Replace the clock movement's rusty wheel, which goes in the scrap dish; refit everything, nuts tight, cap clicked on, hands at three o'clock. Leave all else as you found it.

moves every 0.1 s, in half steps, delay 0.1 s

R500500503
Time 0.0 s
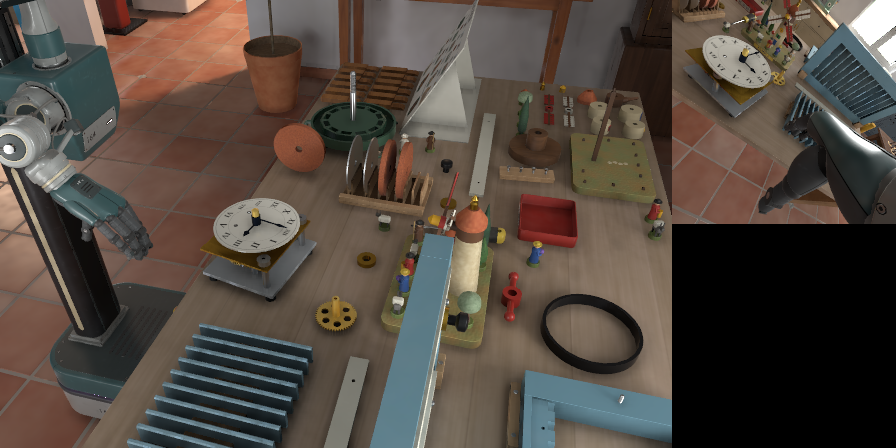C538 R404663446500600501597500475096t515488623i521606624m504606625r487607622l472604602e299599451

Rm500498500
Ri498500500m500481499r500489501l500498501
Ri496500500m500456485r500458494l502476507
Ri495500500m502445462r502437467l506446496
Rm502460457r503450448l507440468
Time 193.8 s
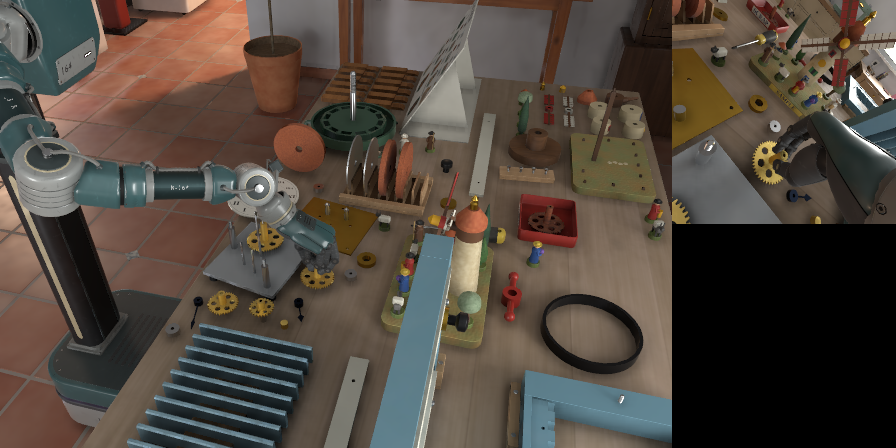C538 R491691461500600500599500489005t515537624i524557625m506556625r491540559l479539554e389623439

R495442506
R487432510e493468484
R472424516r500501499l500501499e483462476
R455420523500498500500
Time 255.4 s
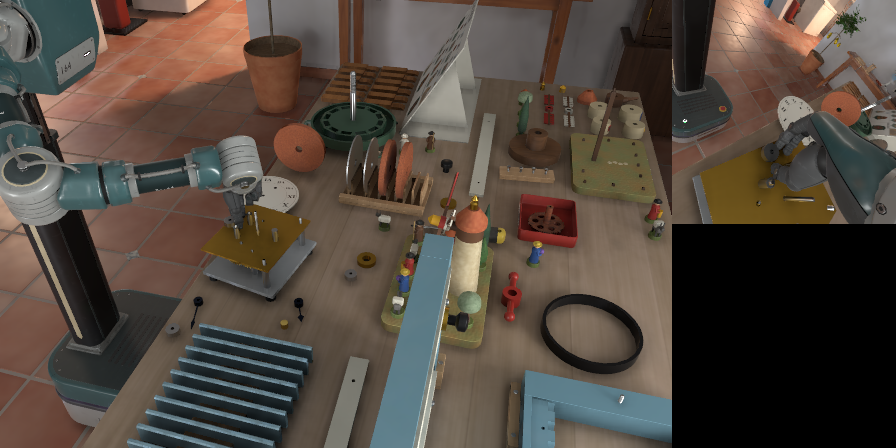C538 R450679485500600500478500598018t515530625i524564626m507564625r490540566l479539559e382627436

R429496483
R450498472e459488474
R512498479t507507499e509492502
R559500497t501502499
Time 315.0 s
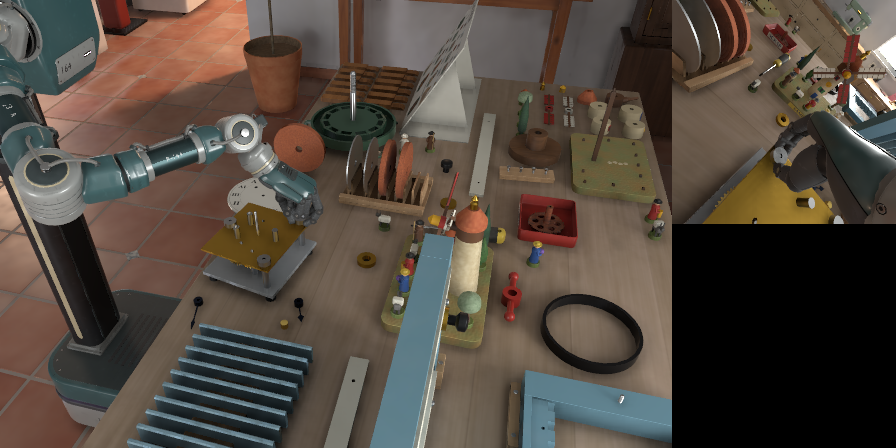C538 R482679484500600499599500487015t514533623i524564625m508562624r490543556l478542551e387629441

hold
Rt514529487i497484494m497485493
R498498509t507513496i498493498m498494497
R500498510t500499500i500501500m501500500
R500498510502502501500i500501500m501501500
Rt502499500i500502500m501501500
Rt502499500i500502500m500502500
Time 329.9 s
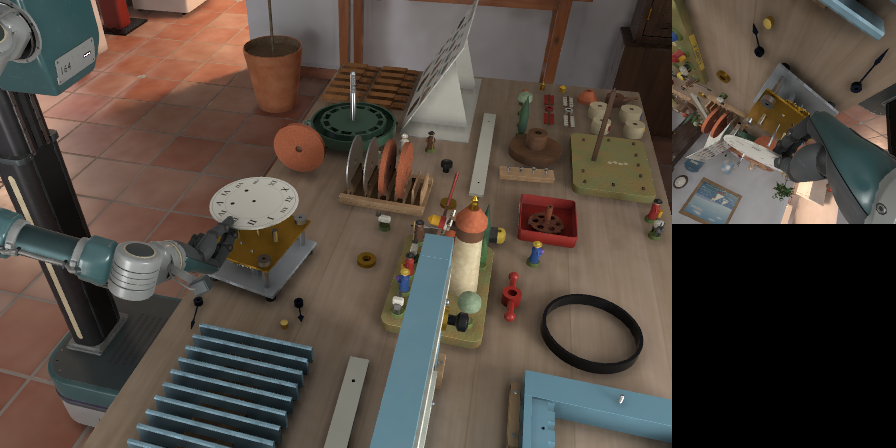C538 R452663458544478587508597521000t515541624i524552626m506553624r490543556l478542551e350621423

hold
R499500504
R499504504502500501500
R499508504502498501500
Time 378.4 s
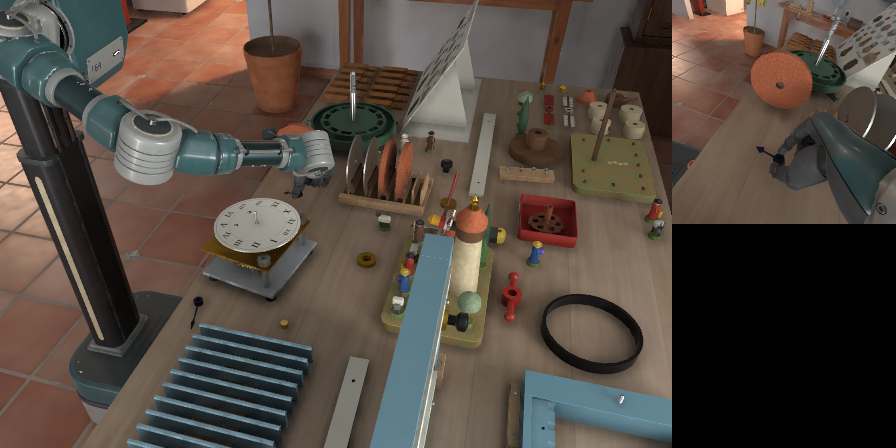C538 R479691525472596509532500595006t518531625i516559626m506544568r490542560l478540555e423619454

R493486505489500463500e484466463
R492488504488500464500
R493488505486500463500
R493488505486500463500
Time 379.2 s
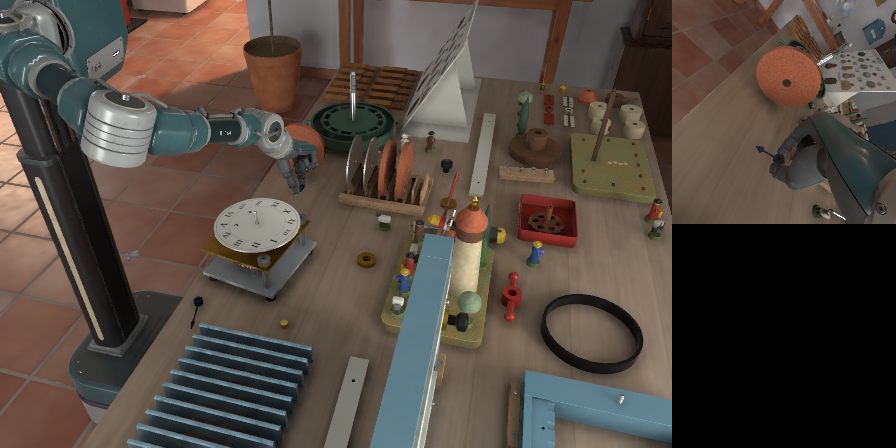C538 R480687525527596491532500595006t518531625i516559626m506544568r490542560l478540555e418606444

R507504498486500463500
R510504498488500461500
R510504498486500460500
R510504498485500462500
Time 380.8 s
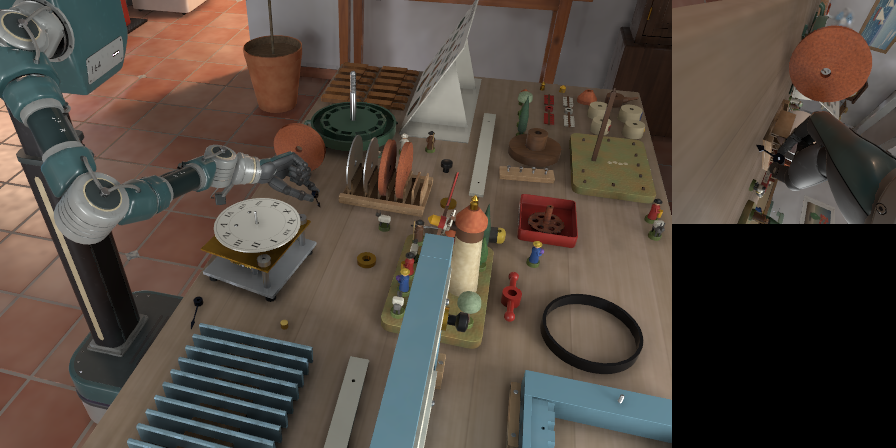C538 R484691524585544471532500595006t518531625i516559626m506544568r490542560l479540555e397644446

R470508512501500506500
R471508510504500511500
R473510511506500518500
R476512511508500525500
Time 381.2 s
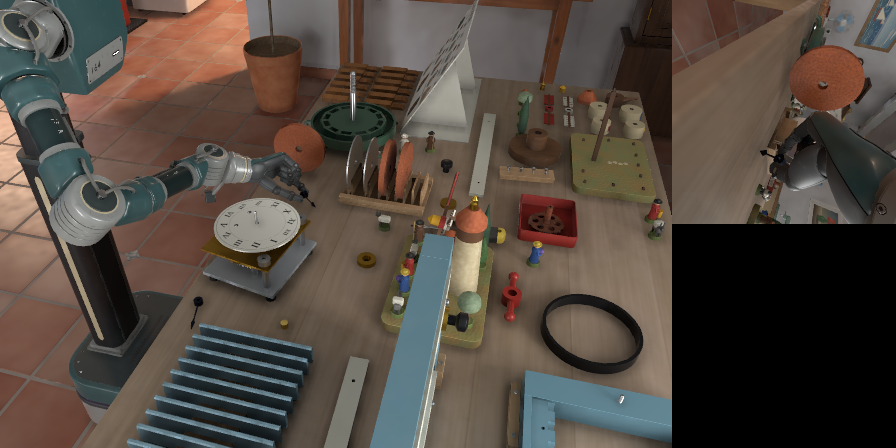C538 R479693525581552473532500595006t518531625i516559626m506544568r490542560l478540555e397644445

R478512511510500532500
R482512509512500536500
R486514507512500536500
R491514505512500536500e533456494
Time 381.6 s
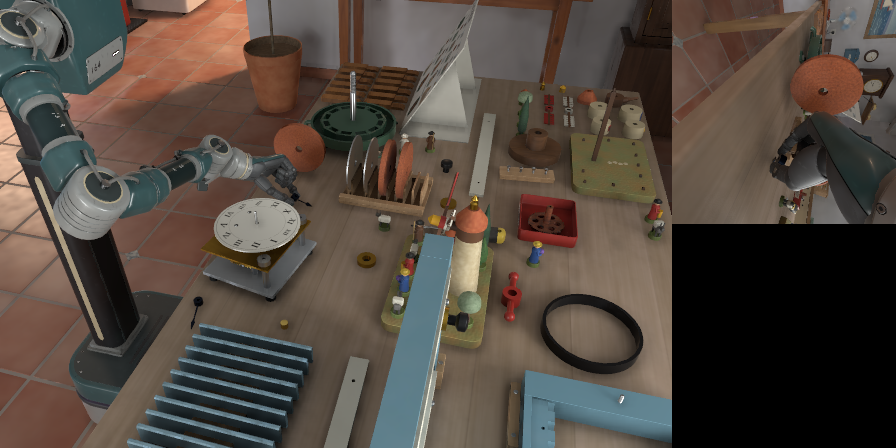C538 R474697527566572478532500595005t518531625i516559626m506544568r490542560l478540555e401638443

R491512505512500536500e537452496
R495508503508502528500e527464499
R497504503504502514500e513482500
R499500502502500504500
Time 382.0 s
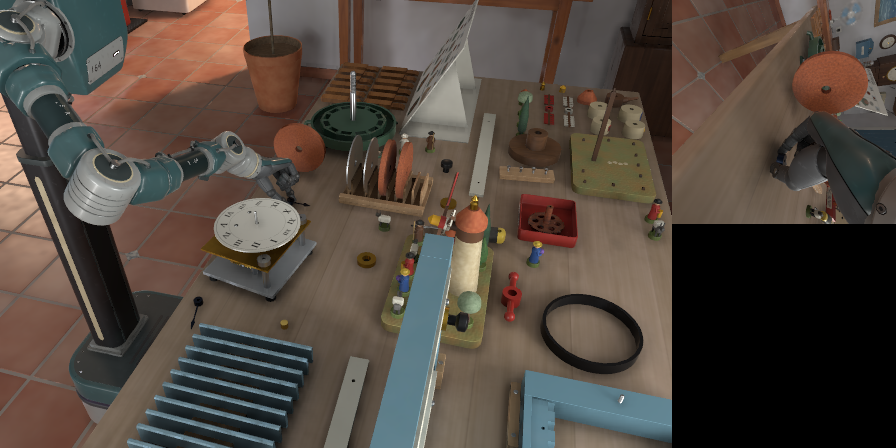C538 R473699528550585483533500595005t517531625i516559626m506544568r490542560l478540555e407631443

hold
hold
R499502502t500502499i500497499
Rt500499500i500499500
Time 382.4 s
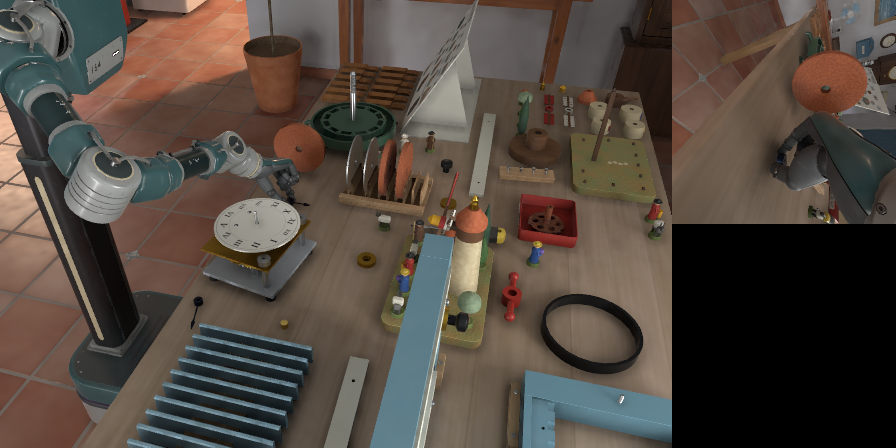C538 R473699528550585483532500595005t517531624i516559626m506544568r490542560l478540555e407630443

Ri500501500
R499502502t500498500i500502500
Ri500503500
Rt500497500i499504500
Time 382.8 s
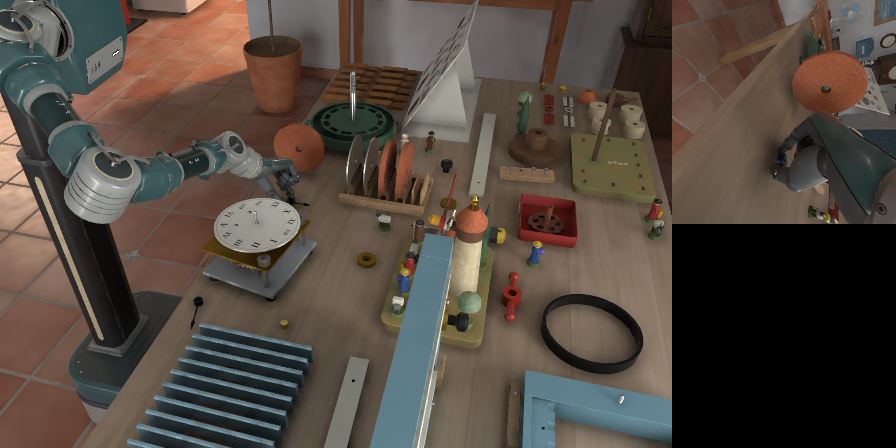C538 R473700528550585483532500595008t516529624i516560626m506544568r490542560l478540555e407630443

Rt500491500i499512499m500500502r500500502l500500502
Rt499486500i499516499m500499504l500499503
Rt500486500i500515499r500500502
Rt500490500i500504500m500499503r500500502l501499502
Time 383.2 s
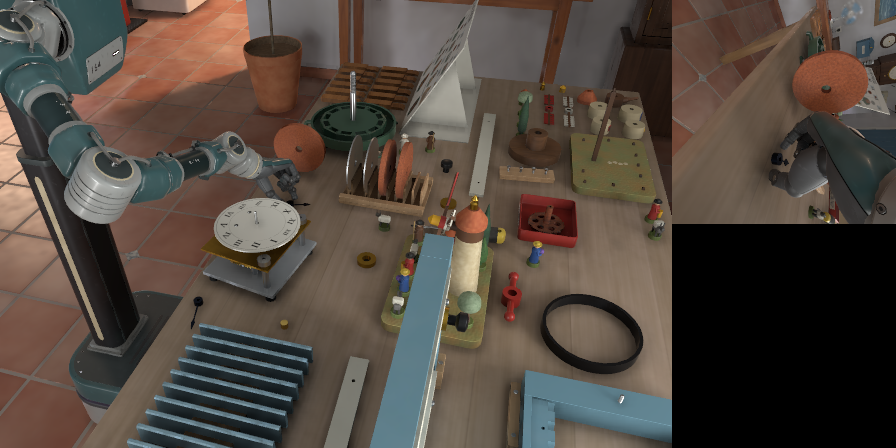C538 R473700528550585483532500595027t515517624i515575625m506543571r490542562l478539557e407631443

Rt501500500i500498500m500500503r500499504l501500502
Rt500508500r500499503
R497494503t500514499i501494500m500501499r500499499l500500499
R495484503t501513498i501494499m500500497r500500497l500500497
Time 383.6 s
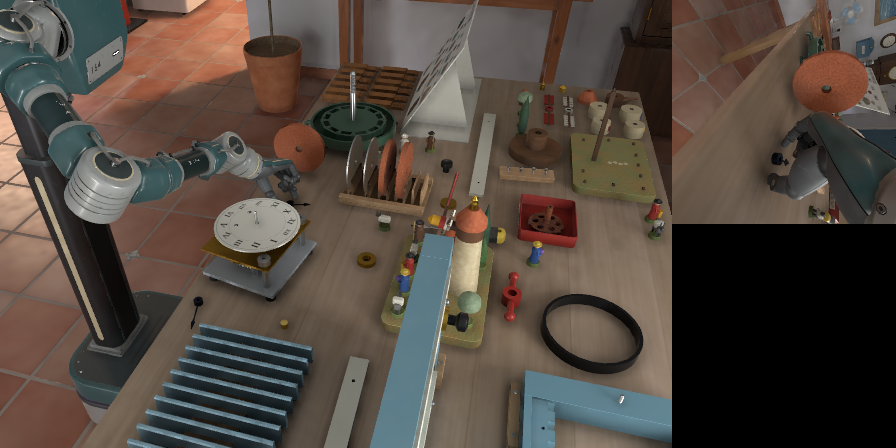C538 R472699528550585483532500595022t515522624i515573625m506543574r490540565l479539559e407630443

R495472503t501509499i501494499m500500497l501500497
R495464503t500495501i500502501m500500502r500500502l500500502
R497466503i499504501m500500502r500500502l500500502
R496470505m500500502r500500502
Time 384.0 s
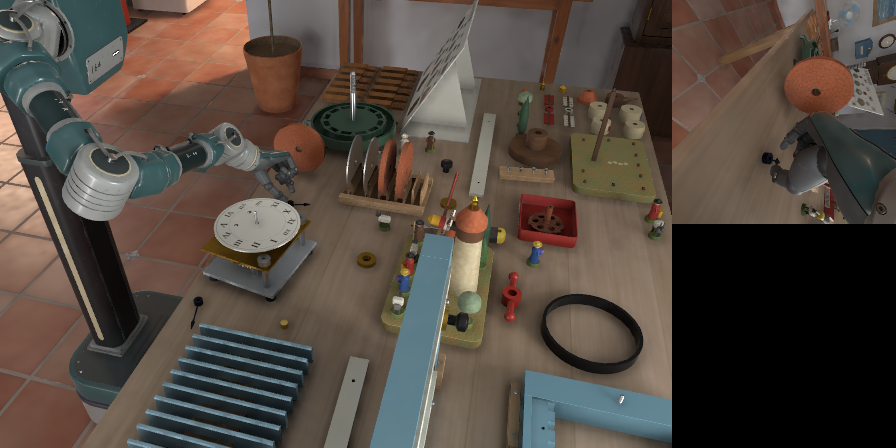C538 R472693528550585483532500595019t515524624i515571625m507543573r490540565l479539559e407627441

R496478505m500500501r500500501l500500501
hold
R499498502
hold
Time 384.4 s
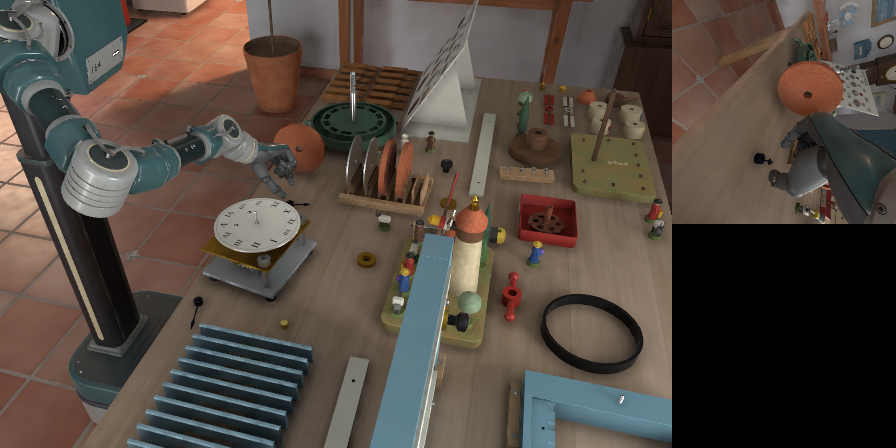C538 R471690528550585483532500595022t515521624i515572625m507543574r490540566l478539560e408626441

hold
hold
hold
R500500503
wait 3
Rt500499500i500501500m500500501
Rt500492501i501508501m499499509
Rt500484502i504521502m498511532
Rt500474500i505523501m498539547
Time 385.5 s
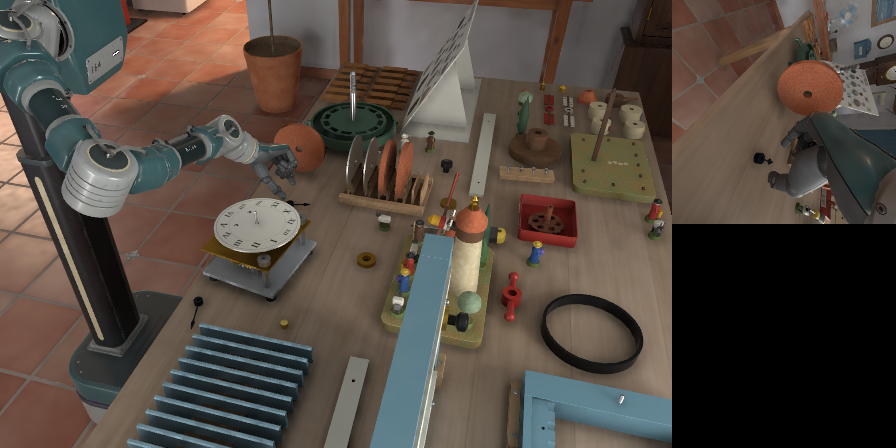C538 R471690528550585483532500595034t515513626i516583627m506543588r490540566l478539560e408626441

Rt501479499i507522498m500560538
Rt500485497i505513497m502550517
Rt500491498
Rm501509499
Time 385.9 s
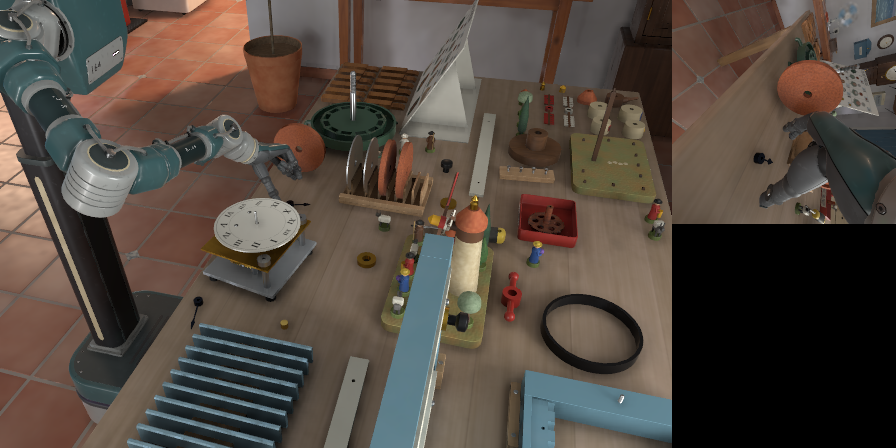C538 R471690528550585483532500595096t515489623i523605625m506604626r490540566l478539560e408626441

hold
hold
R502498501501492506500t500504501i501499500m500499500
R502498501500484513500t500512501i500493501m500493500
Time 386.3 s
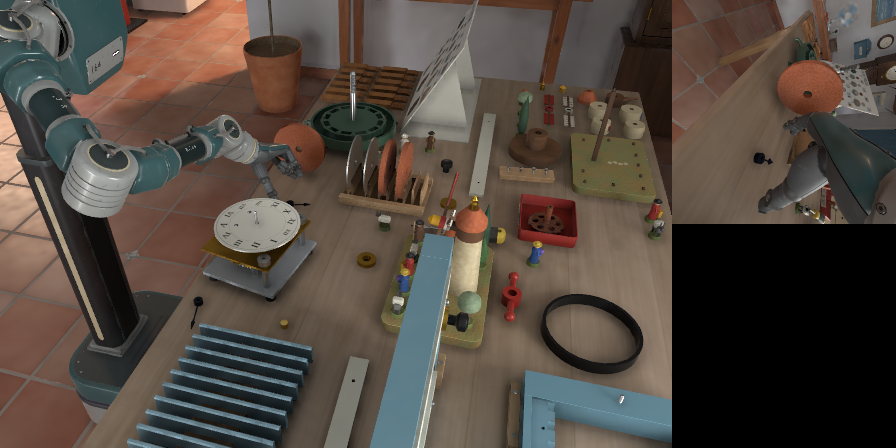C538 R472690528548586485528501596096t515490624i524604625m506605625r490540566l478539560e408624441

R504496501499478517500t500516501i500488501m500488500e540422505
R503494503499474520500t500514500i500487500m500488500
R504492501499472523500t500513500i500489500m500488500e560382534
R504494498499476520500t500514500i500489500m500488500e554392542
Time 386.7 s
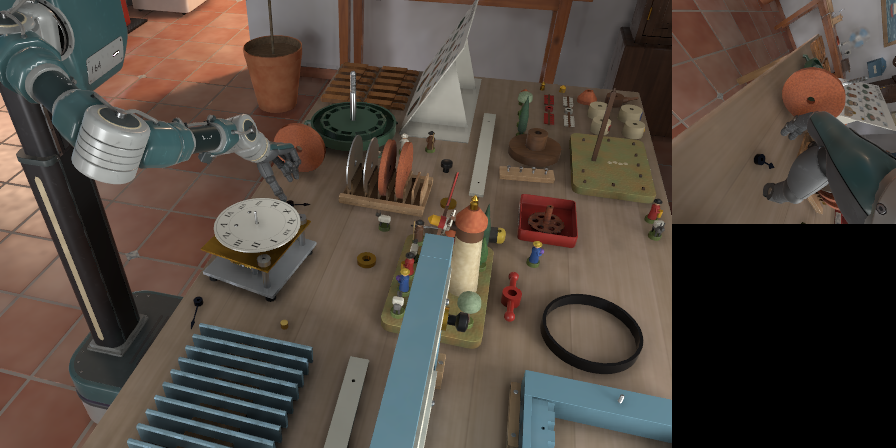C538 R472690528538592492511504599069t515507624i523590625m506591625r490540566l478539560e419605444

R508494496497482516500t500514500i500488500m500488500e535432533
R504496498499484514500t500512500i500488500m500488500e516478518
R502496501500482516500t500509500i500488500m500488500
R499498502500480518500t500507500i500489500m500488500
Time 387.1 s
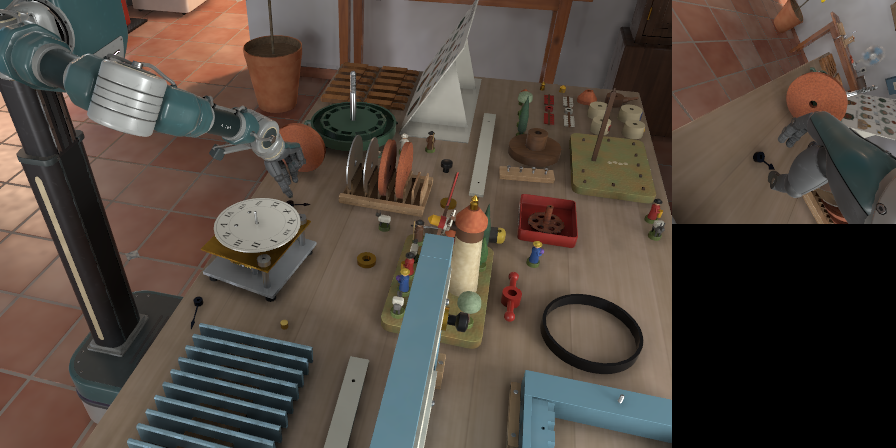C538 R473689527527596496495506600035t515523624i523573626m506574625r490540566l478539560e423597449

R500498500501474521500t500501500i500498500m500499500
R506498499499464530500t500498500i500499500m500499500
R506498502499458533500t500499500i500499500m500499500
R506502505500464528500t500504499i500496499m500495499r500500499l500500499e531526551
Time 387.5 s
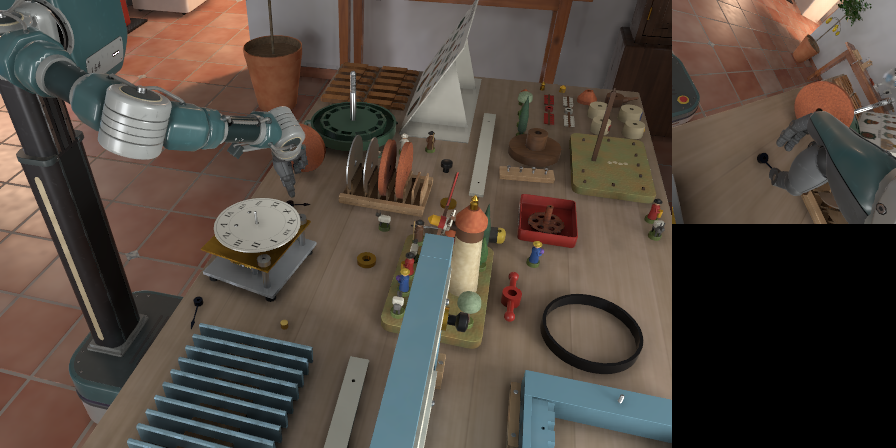C538 R474689527509600500472503596032t515523624i523570626m506571625r490540566l478539560e425608453

R503508503499476520500t500503500i500497500m500497500r499500500l501500500e524518543
R499516502498488509500t500503500m500499500
R496518502t500499500r500500501
R497512500t499500500m500499500
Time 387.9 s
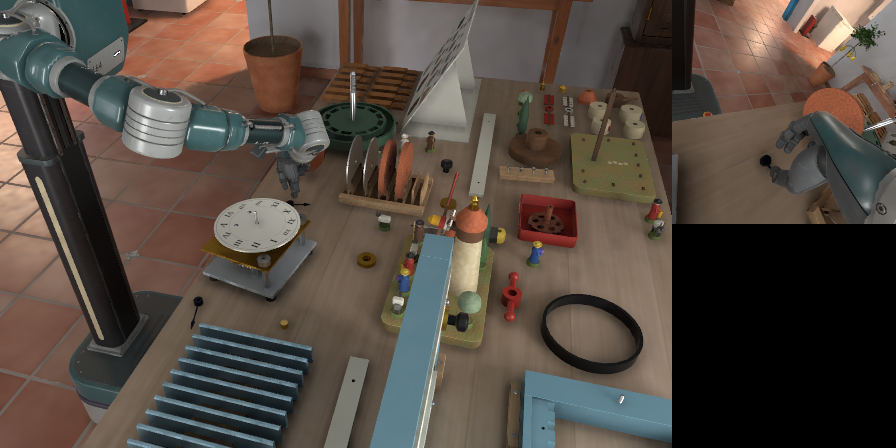C538 R474692527500600500461500592026t515526624i523567626m506568625r490540566l479539559e429612459

hold
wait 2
R497500503
R496504502
R496510502
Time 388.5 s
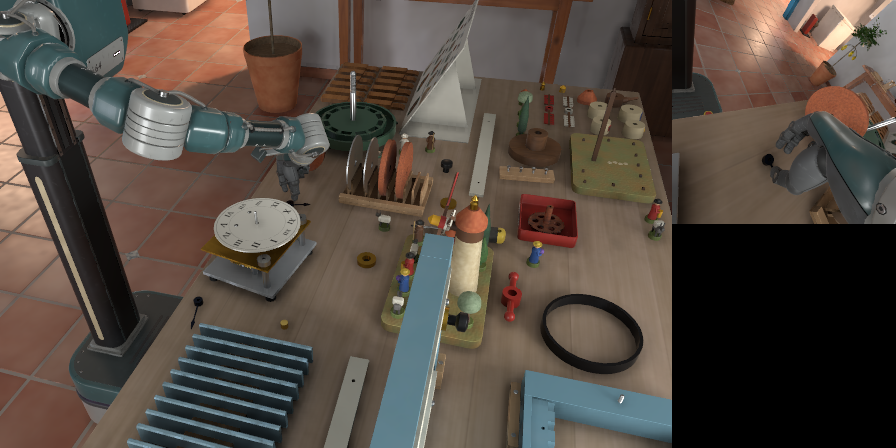C538 R474693527500600500461500592026t515526624i523567626m506567625r490540566l479539560e429612459

R496512499
R497510500
R497510500
R496510502
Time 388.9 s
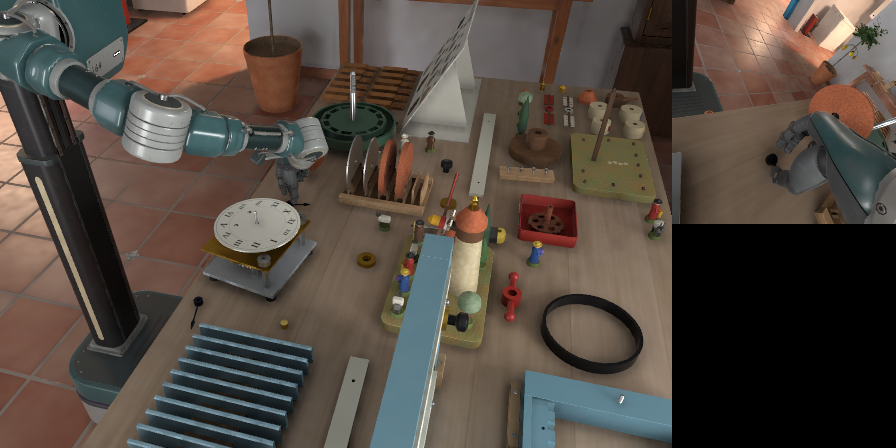C538 R473695526500600500461500592026t515526624i523567626m506567625r490540566l479539560e428614459

R496510502
R496510502
R497510503
R497508503
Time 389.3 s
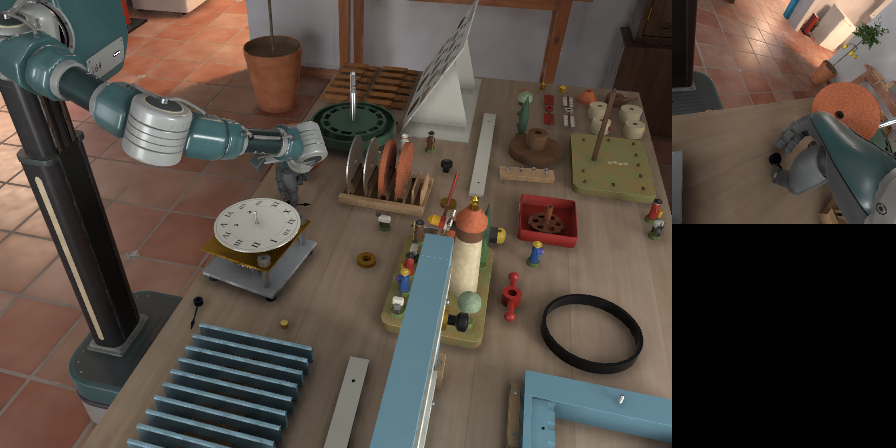C538 R473698526500600500461500592026t515526624i523567626m506567625r490540566l479539560e428615460

R499508502
R499508502
R499510502
R499510502
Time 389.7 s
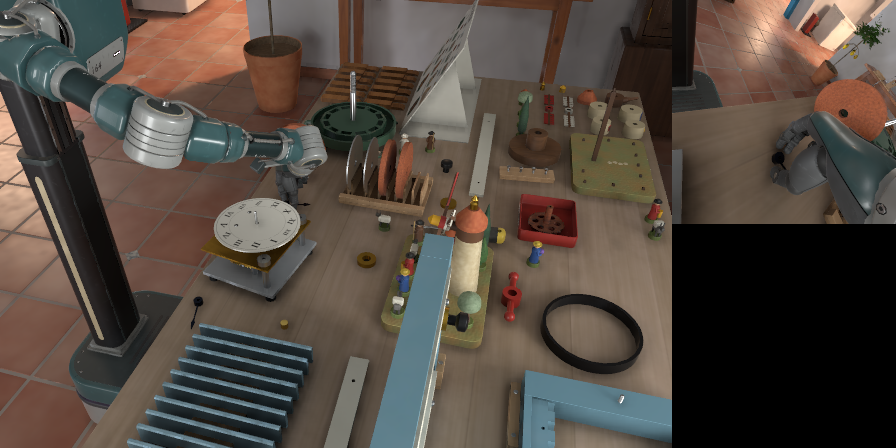C538 R473700527500600500461500592026t515526624i523567626m506567625r490540566l479539560e428617460

R499500502
Rt501500500i500501500
hold
hold
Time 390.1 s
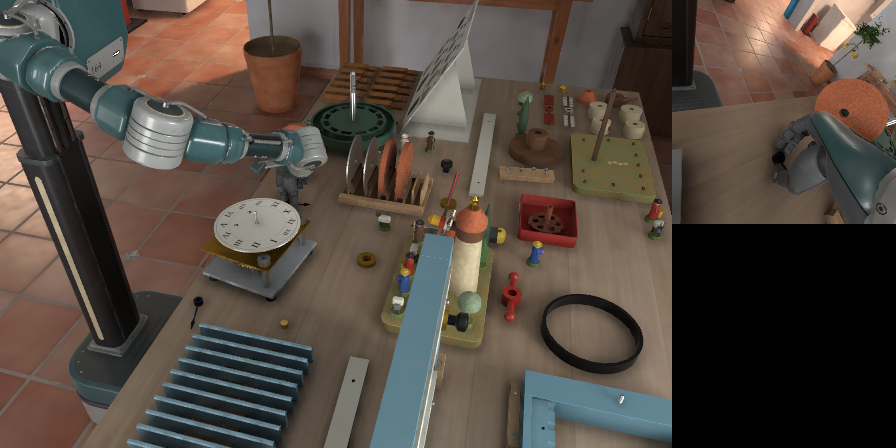C538 R473700527500600500461500592026t515527624i524567625m506567625r490540566l479539560e428617460

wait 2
Rt500501500i500498500m500498500
Rt500504500i500496500m500496500
Ri500495500m500495500
Rt500504500i500495500m500495500
Rt500503500i500495500m500495500
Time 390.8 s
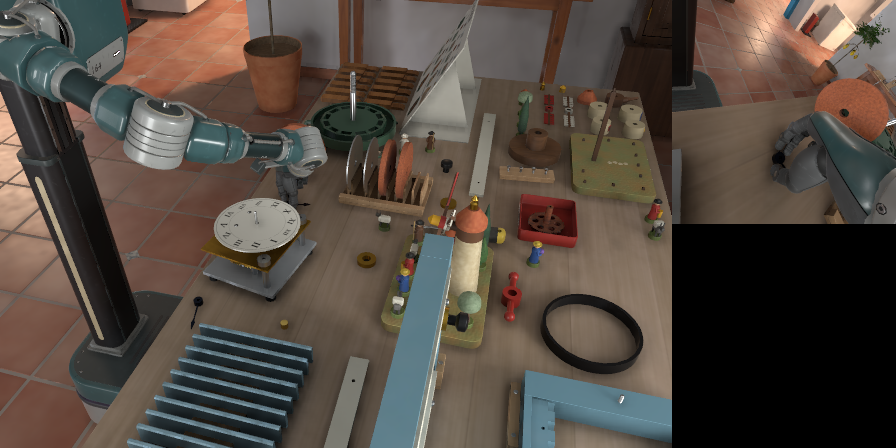C538 R473700527500600500461500592017t515530624i524563625m506562625r490540566l479539560e428617460

Rt500503500i500495500m500495500
Rt500503500i500494500m500495500
Rt500499500i500494500m500495500
Rt500501499i500498499m500499499
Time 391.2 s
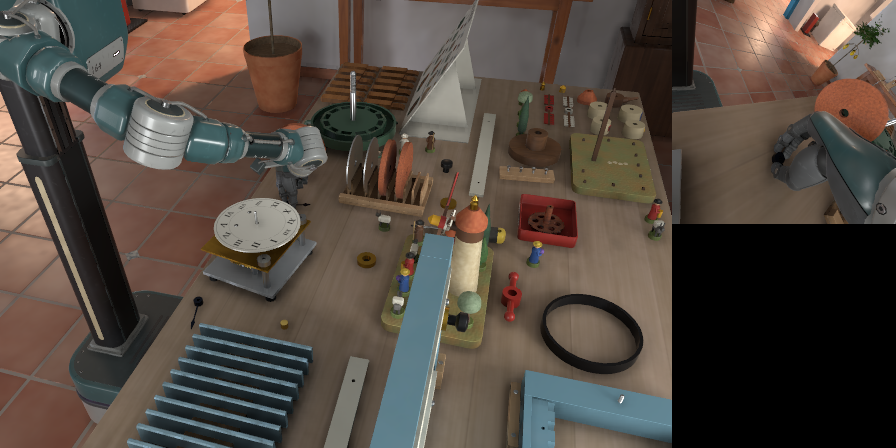C538 R473700527500600500461500592012t515532624i524559626m506558626r490540566l479539560e428617460

Rt500507498i499498498m500499498r500500499l500500499
Rt501513497i499497498m500498498r500500497l500500497
Rt501513497i499496499m500496499
Rt501511497i499495498m500495498r500500497l501500497
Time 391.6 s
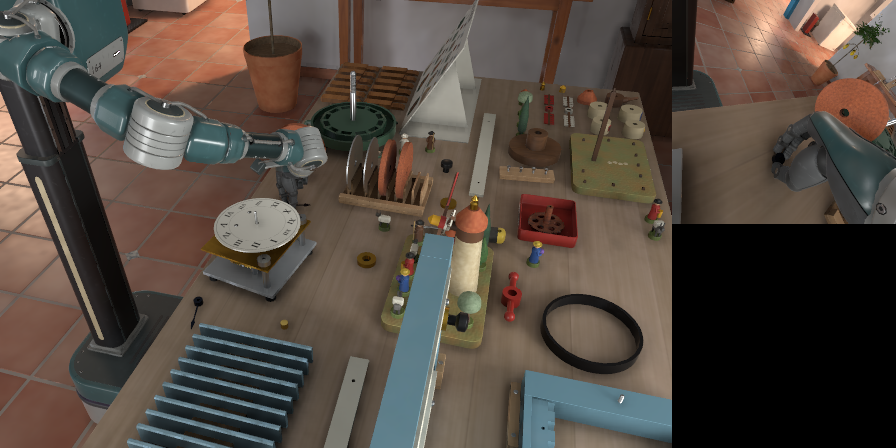C538 R473700526500600500461500592009t515534624i524558625m507558625r490540564l479539557e428617460

Ri499494498r500500497l501501497
Rr500500497
Rm499495498r500500497l500500498
Rr500500497l500500498
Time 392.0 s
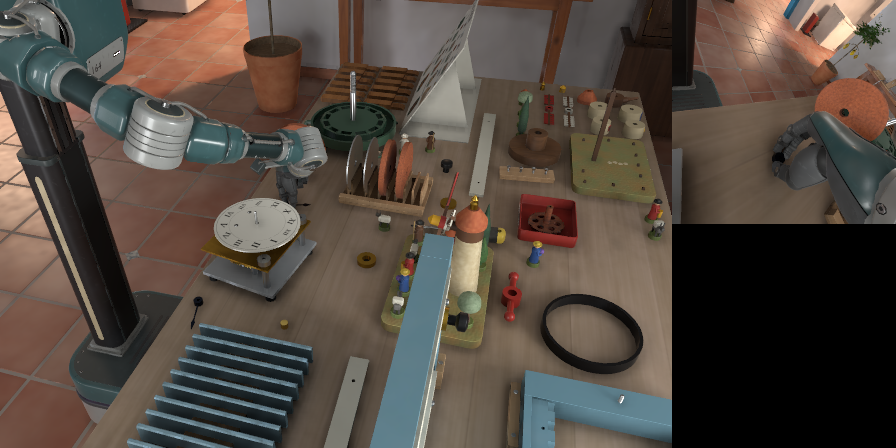C538 R473700527500600500461500592009t515534624i524558625m507557625r490540561l479540554e428617460

hold
hold
R499484502r500501498l500501499
R499468502
